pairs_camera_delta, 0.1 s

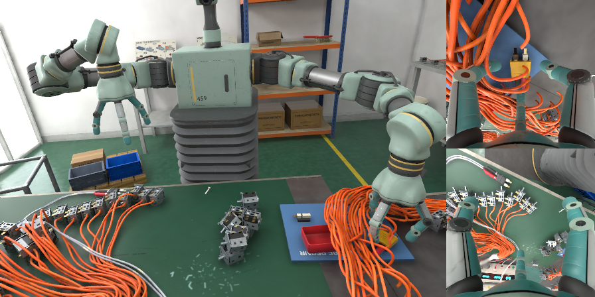R -278 -53 787, 7 90 44, 99 -1 -13, 142, tips 0 -82 147, 71 41 147, -71 41 147. L 362 180 624, 0 92 39, 90 17 -40, 74, tips 0 45 146, 39 -23 146, -39 -22 147. Base. Camera 510, -7 -90 -44

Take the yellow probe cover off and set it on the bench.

R: position x=+0 y=+0 z=+0 | L: position x=+0 y=+7 z=+3 grip=-11 thumb thumb_x=+0 thumb_y=-7 thumb_z=-6 index index_x=-6 index_y=+3 index_z=-6 middle middle_x=+8 middle_y=+4 middle_z=-9 | base forward=+0 left=+0 turn_left=+0.0
